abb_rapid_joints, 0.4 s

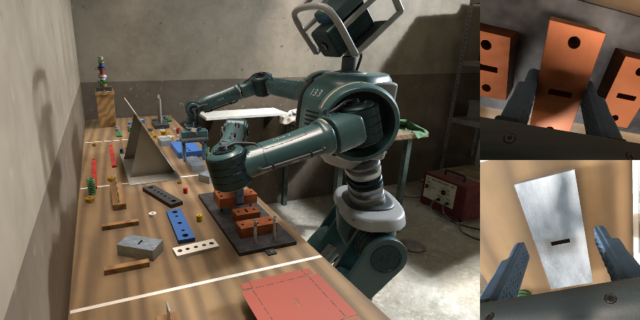R joints 97 53 -116 71 -79 72 -97, 532 -406 893, 0 -1 -100, 92 40 0, 71. L joints 74 21 -87 115 76 -94 117, 336 20 906, 0 0 -100, 40 -92 0, 44. Torso joints 403. Base. Camera 287 1046 1344, 4 -95 -30, -100 -4 1
T_ROB_R: MoveAbsJ [96.6,52.7,-116.4,71.3,-79.4,71.6,-97.4], vmax, fine, tool0;
T_ROB_R: g_MoveTo 70.8;
T_ROB_L: MoveAbsJ [74.0,20.9,-86.7,115.5,75.6,-94.0,117.2], vmax, fine, tool0;
T_ROB_L: g_MoveTo 43.8;
Set_torso [403.1];
Set_base [0.0,0.0,0.0];

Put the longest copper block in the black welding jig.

T_ROB_R: MoveAbsJ [94.2,52.1,-116.4,70.4,-79.7,69.3,-97.5], vmax, fine, tool0;
T_ROB_L: MoveAbsJ [72.9,20.8,-87.7,115.1,74.1,-93.1,117.0], vmax, fine, tool0;
T_ROB_L: g_MoveTo 33.9;
Set_base [-0.1,-0.2,0.0];
